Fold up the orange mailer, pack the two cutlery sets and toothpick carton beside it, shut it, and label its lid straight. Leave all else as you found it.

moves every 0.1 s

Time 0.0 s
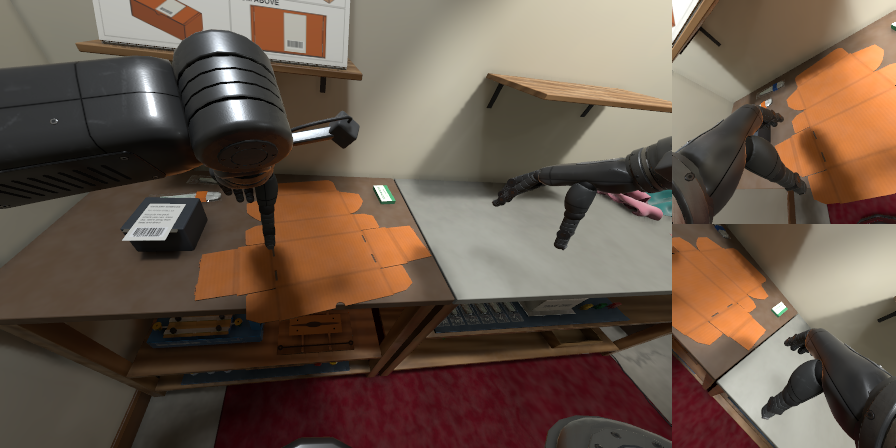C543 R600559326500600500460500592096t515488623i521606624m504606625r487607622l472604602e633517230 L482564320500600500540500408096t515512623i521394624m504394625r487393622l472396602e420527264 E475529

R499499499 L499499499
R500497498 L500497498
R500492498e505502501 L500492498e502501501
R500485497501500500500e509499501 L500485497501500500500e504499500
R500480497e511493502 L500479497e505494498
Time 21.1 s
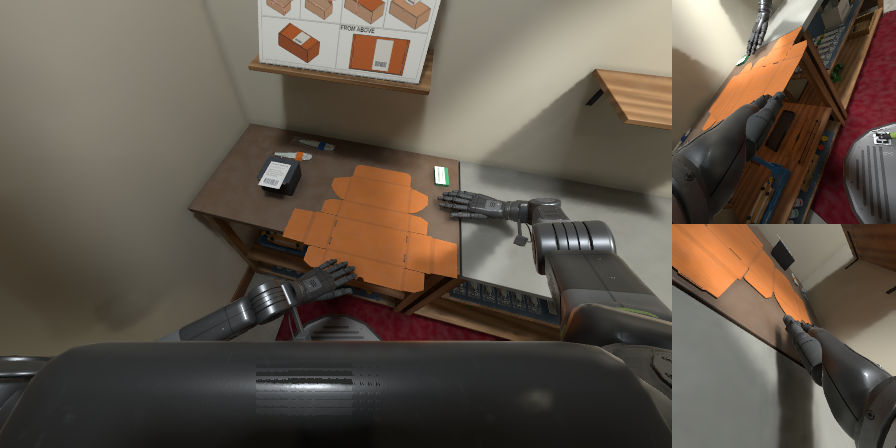C559 R618670359481594528414471542028t556604575i526641600m504654602r483644597l460621588e607590291 L498667291509599506418511443029t555396575i527357597m505347602r482355597l460378585e404618239 E500558

hold
R500499500
hold
hold
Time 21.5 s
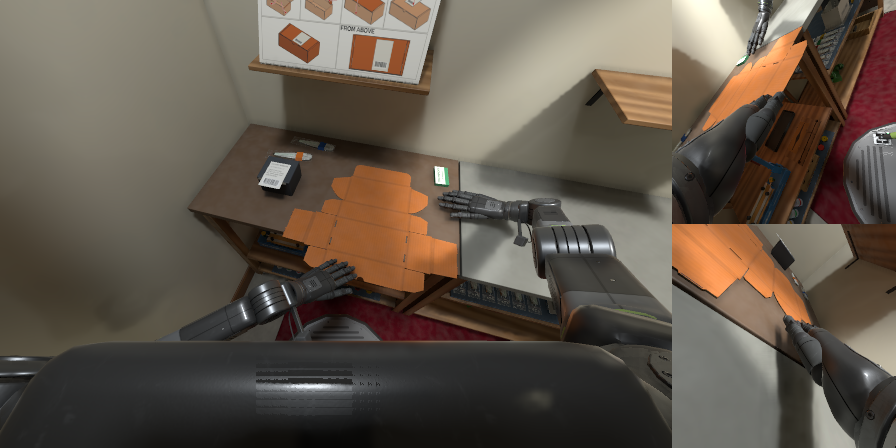C559 R618670359481594528414471542028t556604575i526641600m504654602r483644597l460621588e608592290 L498667291509599506418511443029t555396575i527357597m505347602r482355597l460378585e404618239 E500558

R499500501
Re501503498
Re502507493
L499499501
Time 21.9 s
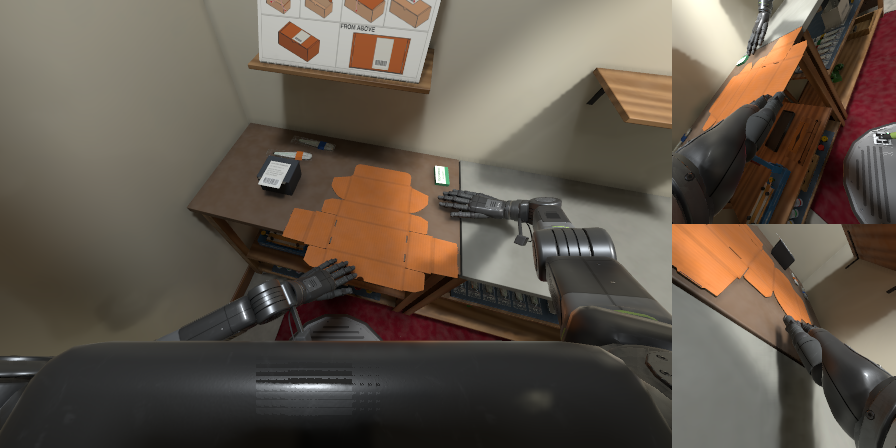C559 R618670359481594528414471542028t556604575i526641600m504654602r483644597l460621588e608592288 L498667291509599506418511443029t555396575i527357597m505347602r482355597l460378585e404618239 E500558

Re503506491
hold
hold
hold
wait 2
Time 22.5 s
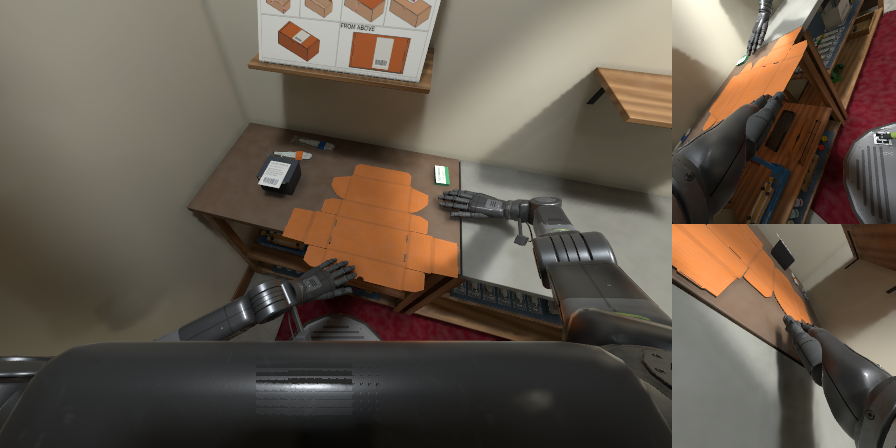C559 R618670359481594528414471542028t556604575i526641600m504654602r483644597l460621588e609594286 L498667291509599506418511443029t555396575i527357597m505347602r482355597l460378585e404618239 E500558

Re501506494
hold
hold
hold
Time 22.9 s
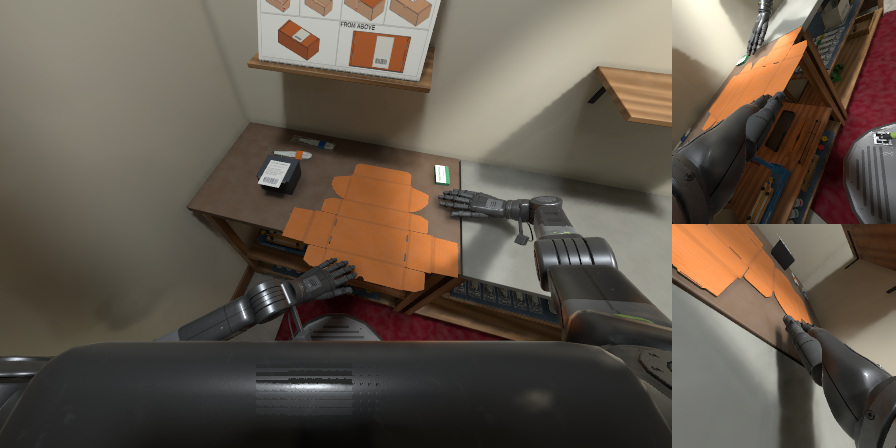C559 R618669359481594528414471542028t556604575i526641600m504654602r483644597l460621588e609595285 L498666291509599506418511443029t555396575i527357597m505347602r482355597l460378585e404618239 E500558

hold
hold
L499506500
L499513499
L499516499
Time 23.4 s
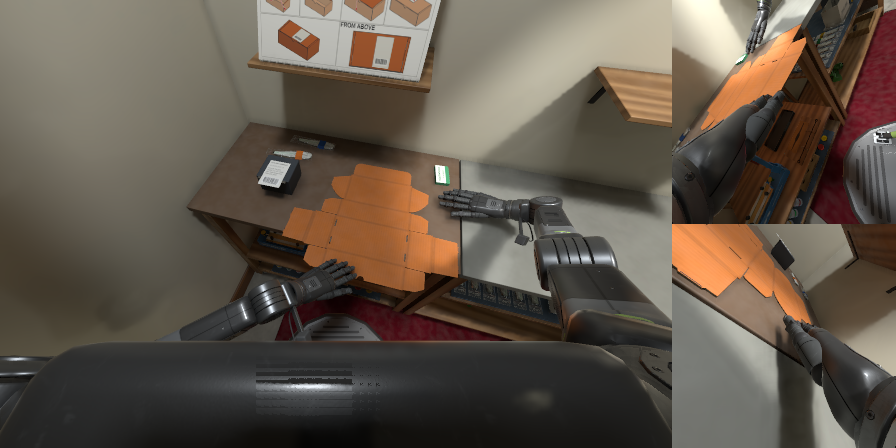C559 R618669359481594528414471542028t556604575i526641600m504654602r483644597l460621588e609595285 L498669291509599506418511443030t555396575i527357597m504346602r482355597l460378585e404618239 E500558

R497499501 L499515499
R484500505501500500500 L499510499
R469501510502499500500
R460501512
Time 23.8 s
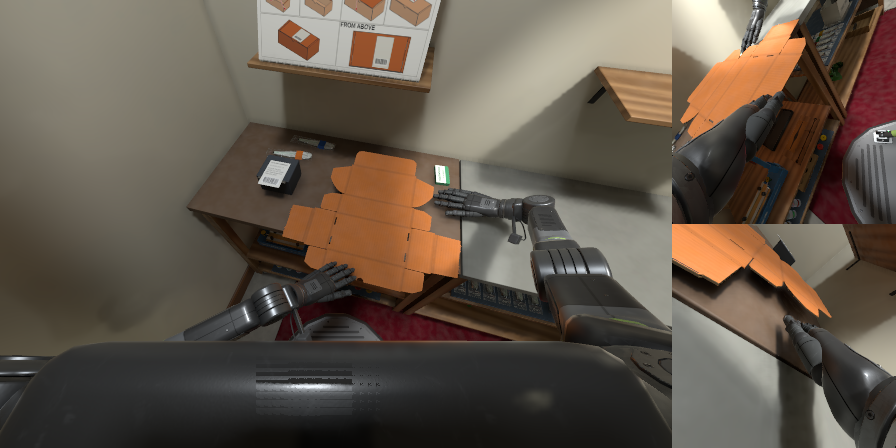C559 R612670361481594529414470541028t556604575i526641600m504654602r483644597l460621588e609600281 L498673290509599506418511443030t555396575i527357597m504346601r482355597l460378585e405619238 E500558

R459500514 Lm500502502
R459501514 L499500500
R463501514 L501498501
R475501508 L505487504m500501502
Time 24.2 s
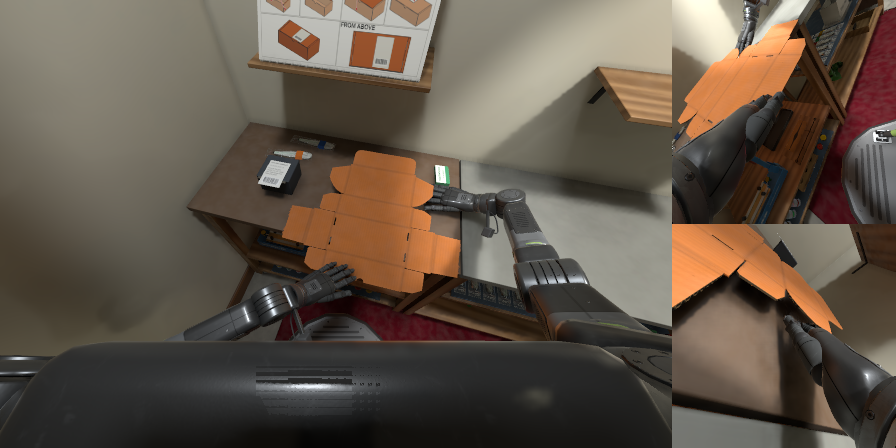C559 R596670366481594529414470541028t556604575i526641600m504654602r483644597l460621588e604606279 L498673290509599506418511443029t555396575i527357597m504347602r482355597l460378585e405619238 E500558

L512477508500499500500
R499499500 L525476517500497501500m500499500
L537482525499494501500
L544487530498492502500m500499498
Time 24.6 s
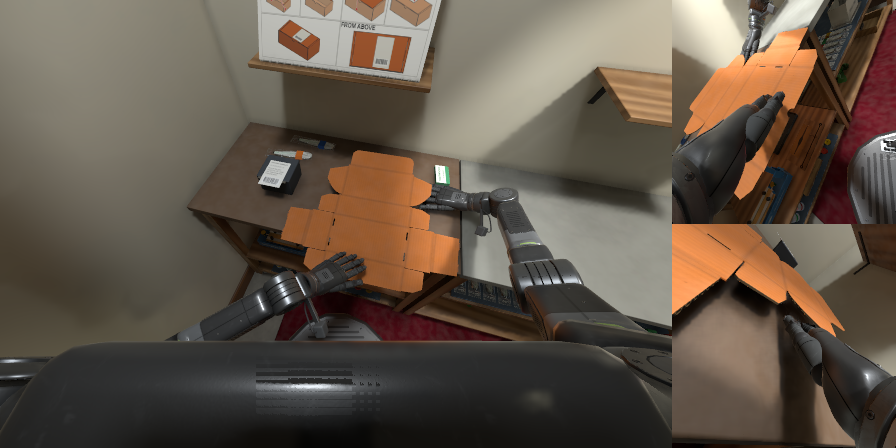C559 R594670367481594529414470541028t556604575i526641600m504654602r483644597l460621588e603606279 L508665297508600506421510440029t555396575i527357597m504347603r482355597l460378585e416624243 E500558

L545491532498492502500m500500499
L540497531499494501500m500500499
L530505527500495500500m500501500
L516512517m500501500
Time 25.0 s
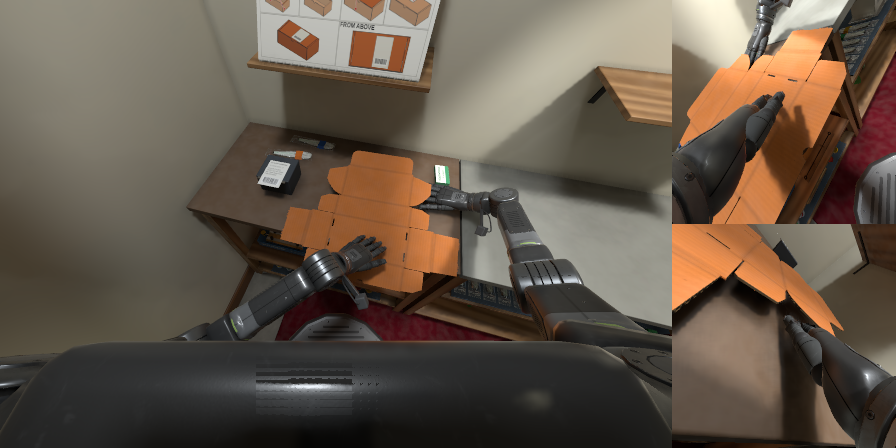C559 R593671367481594529414470541028t556604575i526641600m504654602r483644597l460621588e603606278 L524664309505600504427507432028t555396575i527357597m504350607r482355597l460378585e436629252 E500558

L505517507m500496495
L496521498m500495494
L492522494m500496494
L492516494
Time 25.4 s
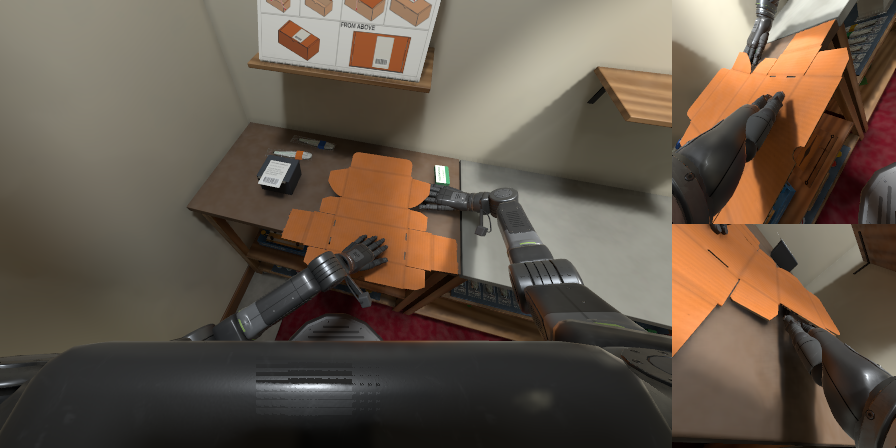C559 R594671367481594529414470541028t556604575i526641600m504653602r483644597l460621588e603606279 L525669311508599507428510432031t555396575i527356596m504343598r482354596l460378585e437630251 E500558

Lm500504503
Lm500504504
Lm500505504
Rm499501499 Li500503503r500503503
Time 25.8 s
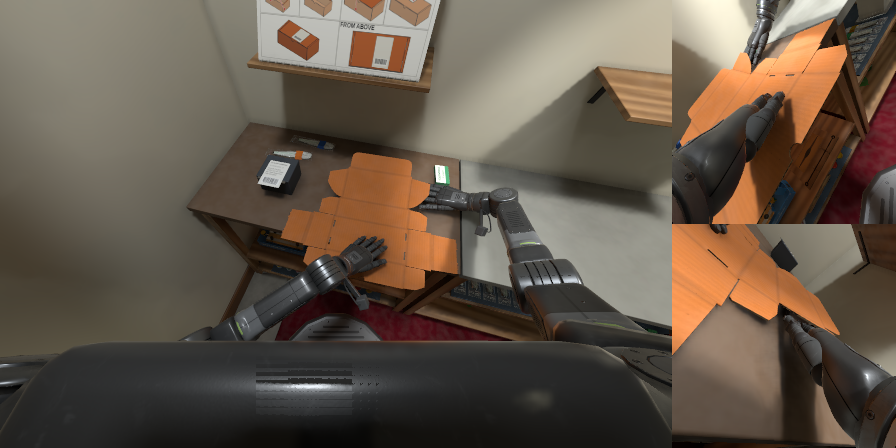C559 R593671367481594529414470540028t556604575i526641600m505653603r483644597l460621588e603606278 L525670310508599508428512432033t555396575i527354594m505342596r482353595l460378585e436630250 E500558

R492497503499499499500 Li500504504r500504504
R478495509499499498500 Lm500508508r500505506
R467493515498498497500m500501498 Li500503504r500504505
R463493516498498496500 Li500503504m500507508
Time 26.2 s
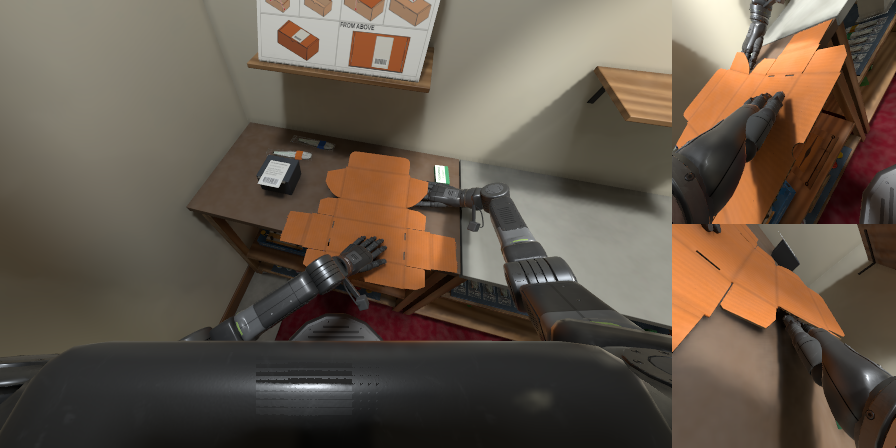C559 R587670370483595527412473540028t556604575i526641600m504653603r483644597l460621588e600607281 L525670310508599508428512432032t555396575i527355595m504344596r482354595l460378585e435630250 E500558

R467489513500496499500 Li500503505m500507509r501505505
R474485506502493504500i501503496 Li500504505r501505506
R480483496503490508500m501500500 Lm502508510
R481484486504488510500i500503497 L498510497495501505500i500505505
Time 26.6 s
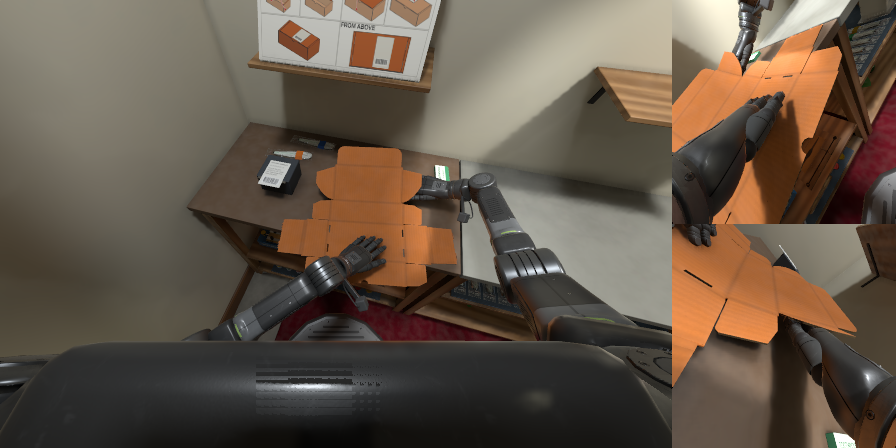C559 R577664373477593527410469532028t552604576i527641600m504654601r483644597l460621588e598606284 L525670310510599510428514432031t555396575i527356597m502344598r481355597l460378585e435630249 E500558

R482487478504487509500t504500497 L498510498i500503503m503508509r502505505
R482491472502486505500i500503497 Li500503503m503507509r502504505
R486495468501488502500t508499497i500502497
R489500463t507499497 Lm503507509
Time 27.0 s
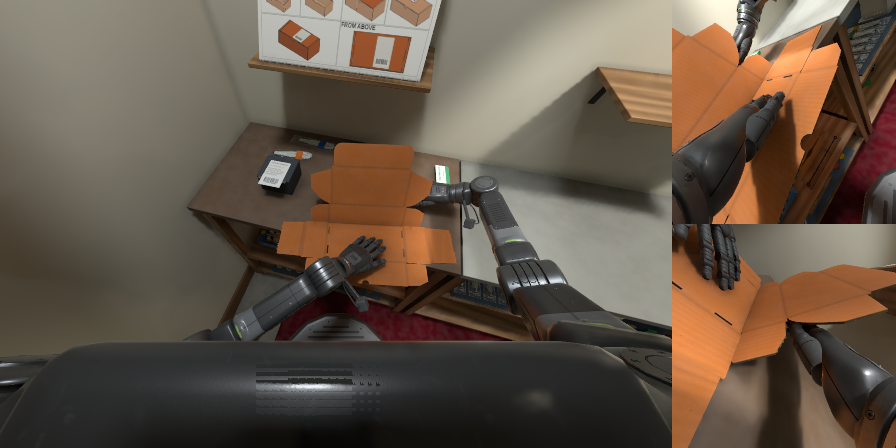C559 R569660363464590525410460515028t550605575i526644597m504653601r483644597l460621588e600609277 L525670310509599510428513432030t555396575i527357597m503345600r482356599l460378585e436630249 E500558

R491504461500497499500t508498498e516513459 Lm504508509r502503503
R492508460501499498500t510497499i501501498e515511457 Lr502504504
R493511466505499497500 Li500502502r501503503
R495513473509499495500 Lr501502502
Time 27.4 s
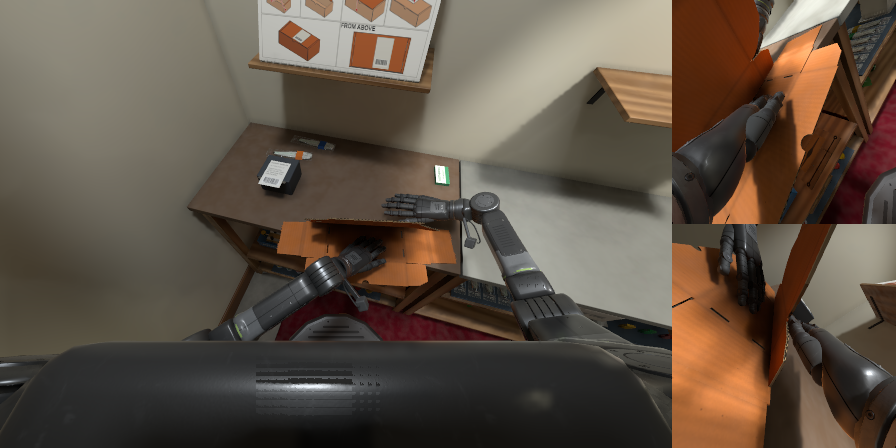C559 R566662349466590527409461512028t555605573i527642599m504653601r483644597l460621588e605614262 L525670311509599510428513432030t555396575i527357598m503346601r482356599l460378585e436630249 E500558

R497511482508498494500t507497500i500502497 Lm504509509
R499507490
R499506495502499498500t512495501 Li499501502r501502502
Rt514494502 Lm505509510
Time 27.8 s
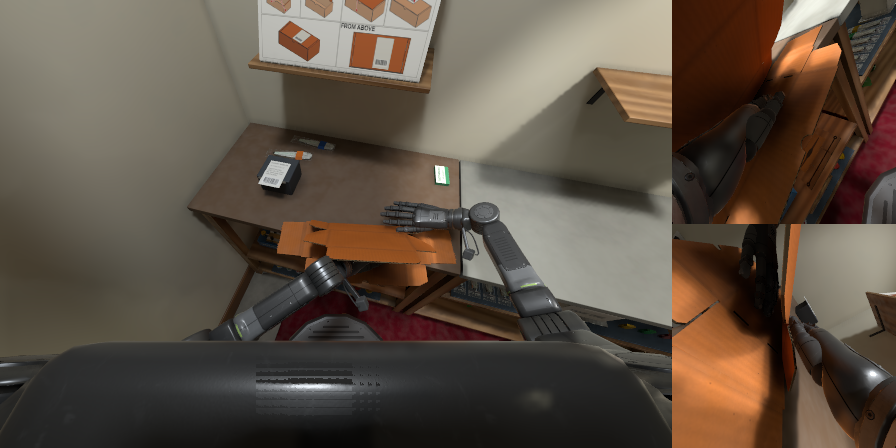C559 R566664345469589533407464509025t549607572i527641600m504653601r483644597l460621587e606616256 L525670311509599510428513431030t555396575i527357597m503346601r482356599l460378585e436630249 E500558

Rt515493502 Lr501501501
Rl500502497 Li499501501m505510510
Rt516492502 Lm505510511
Rt517491502
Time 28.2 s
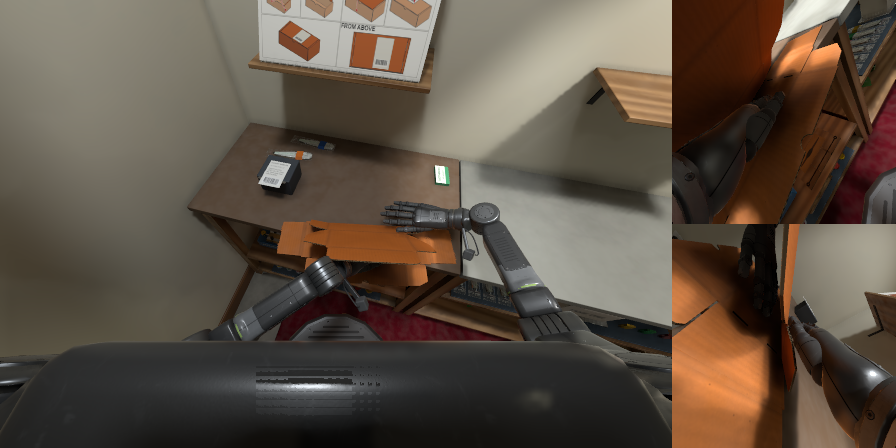C559 R566664345469589533407464510026t550606573i526641600m504653601r483644597l461621588e606616256 L525670311509599510428513431030t555396575i527357597m504345600r483356598l460378585e436630249 E500558

Rt517491502 Li499501501m505511511
Rt518491502 Lr501501501
R499508495502498497500t519491502
Rt521490501 Lm505511511
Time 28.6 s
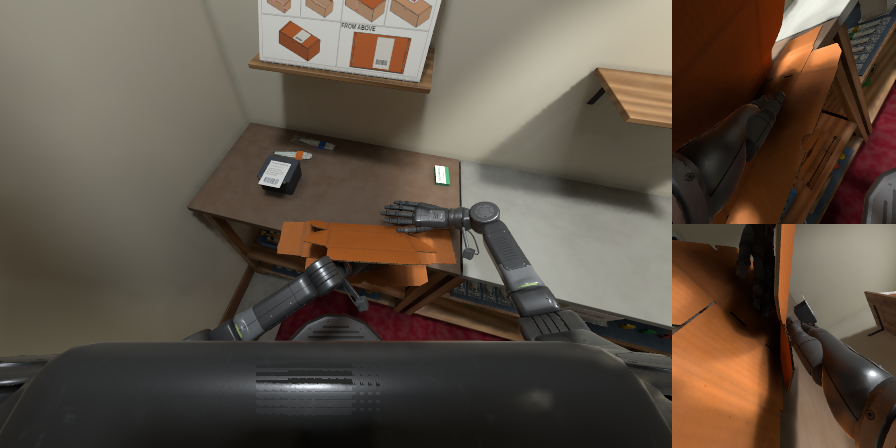C559 R566663346469589532407464510028t552605574i526641600m504653601r483644597l461621588e606616256 L525670310509599510428513432030t555396575i527357597m504346600r483356598l460378585e436630249 E500558

Rt518491501
Rt516492501 Lm505512512
Rt519490501
Rt518490501
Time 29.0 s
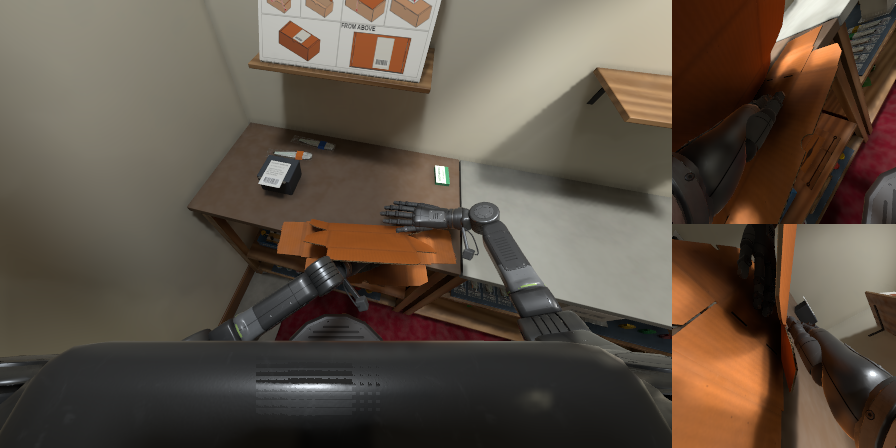C559 R566663345469589533407464510027t552605574i526641600m504653601r483644597l461621588e606616256 L525670311509599510428513431030t555396575i527357597m504346600r483356598l460378585e436630249 E500558

Lm505513513r500500501
R500508495t519490501 Li499501500
Rt521488501
Rt522488501 Lr500503503
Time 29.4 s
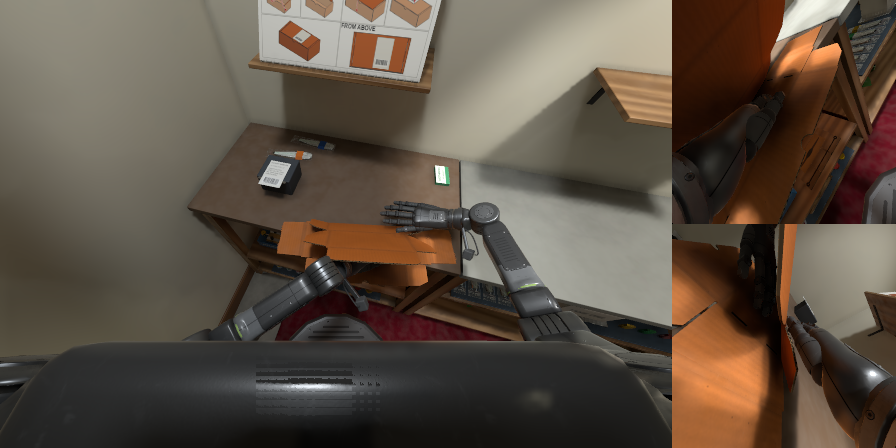C559 R566663345469589533407464510027t552605574i526641600m504653601r483644597l461621588e606616256 L525670311509599510428513431030t555396575i526357597m504346600r483355598l460378585e436630249 E500558

Li499502502r500504504
R499508495t522488501 Lm506514514r500503502
Lr500500499
Rt522488501 Li500502502
